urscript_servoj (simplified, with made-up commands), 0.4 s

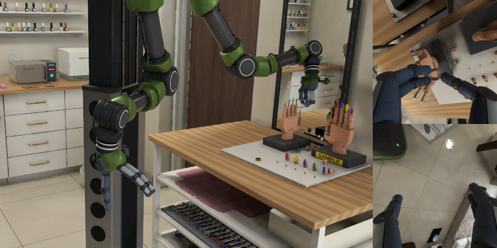R joints 86 -36 125 -10 -90 -86, 142 -371 102, 50 0 -87, 87 0 50, 126, tips 0 -75 146, 12 74 147, -12 74 147. L joints 46 29 77 26 -112 81, 468 610 210, -12 21 -97, 46 -85 -25, 16, tips 0 19 129, 12 -15 130, -12 -14 130. Torso joints 776. Base. Camera 708 -1375 637, -36 89 -27, 92 38 4
right: servoj([1.5083, -0.6283, 2.1864, -0.1712, -1.5694, -1.5067])
right: rq_move(0)
right: set_thumb([0.000, -0.075, 0.146])
right: set_index([0.012, 0.074, 0.147])
right: set_middle([-0.012, 0.074, 0.147])
left: servoj([0.8100, 0.5028, 1.3443, 0.4607, -1.9610, 1.4099])
left: rq_move(223)
left: set_thumb([0.000, 0.019, 0.129])
left: set_index([0.012, -0.015, 0.130])
left: set_middle([-0.012, -0.014, 0.130])
set_torso([0.776])
set_base([0.000, 0.000, 0.0000])

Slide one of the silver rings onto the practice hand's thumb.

right: servoj([1.5086, -0.6266, 2.1850, -0.1716, -1.5700, -1.5069])
left: servoj([0.9459, 0.6200, 1.0705, 0.4803, -1.8660, 1.2664])
left: rq_move(226)
left: set_thumb([0.000, 0.018, 0.129])
left: set_index([0.012, -0.014, 0.129])
left: set_middle([-0.012, -0.014, 0.129])
set_base([0.000, 0.000, -0.0001])
